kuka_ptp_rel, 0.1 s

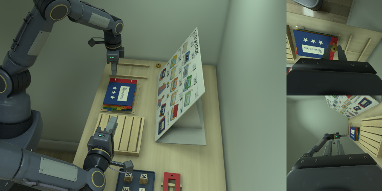R joints -7 51 5 91 79 68 133, 493 113 216, -8 100 0, 0 0 -100, 15. L joints -5 30 -69 97 21 54 130, 332 523 90, 0 0 -100, -29 96 0, 23. Torso joints 466. Base. Camera 784 -551 966, -21 72 -66, 95 30 2

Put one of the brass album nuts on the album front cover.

L: PTP_REL {A1 0.92, A2 0.64, A3 0.77, A4 0.17, A5 0.70, A6 -0.77, A7 -0.50}
L: GRIP(0.2)
